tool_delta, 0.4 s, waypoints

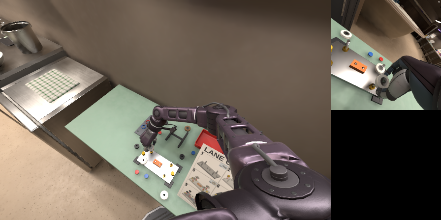R -75 684 311, -1 100 -1, -69 -1 -73, 19, tips 13 17 104, 13 59 105, 5 38 53, -8 35 48, -18 35 43. Base. Camera 758, 0 78 62, 100 0 0

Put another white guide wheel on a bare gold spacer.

R501501503500500500485t501513497i501486496m500500500r500499501l500500500 B500500500
